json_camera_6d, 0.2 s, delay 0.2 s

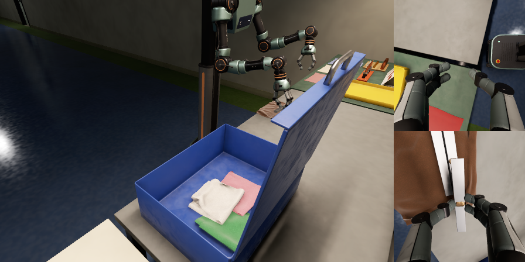R 476 -140 1276, 20 93 31, 61 13 -78, 14, tips 0 -15 145, 12 16 146, -12 16 146. L 749 -436 1590, -9 98 17, -85 -16 51, 34, tips 0 26 145, 12 -25 146, -12 -25 147. Base. Camera 1458, 0 -84 -54
{"right": {"position": [0.476, -0.140, 1.276], "rotation": [0.766, -0.344, 0.543, 0.611, 0.127, -0.781], "gripper": 0.014, "thumb": [0.000, -0.015, 0.145], "index": [0.012, 0.016, 0.146], "middle": [-0.012, 0.016, 0.146]}, "left": {"position": [0.749, -0.436, 1.590], "rotation": [-0.527, 0.095, -0.844, -0.845, -0.163, 0.509], "gripper": 0.034, "thumb": [0.000, 0.026, 0.145], "index": [0.012, -0.025, 0.146], "middle": [-0.012, -0.025, 0.147]}, "base": [0.000, 0.000, 0.000]}

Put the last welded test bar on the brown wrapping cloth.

{"right": {"position": [0.502, -0.156, 1.314], "rotation": [0.721, -0.362, 0.591, 0.646, 0.041, -0.763], "gripper": 0.000, "thumb": [0.000, 0.009, 0.133], "index": [0.012, -0.004, 0.138], "middle": [-0.012, -0.003, 0.138]}, "left": {"position": [0.749, -0.436, 1.591], "rotation": [-0.527, 0.094, -0.845, -0.845, -0.163, 0.509], "gripper": 0.034, "thumb": [0.000, 0.027, 0.145], "index": [0.012, -0.025, 0.146], "middle": [-0.012, -0.024, 0.146]}, "base": [0.000, 0.000, 0.000]}
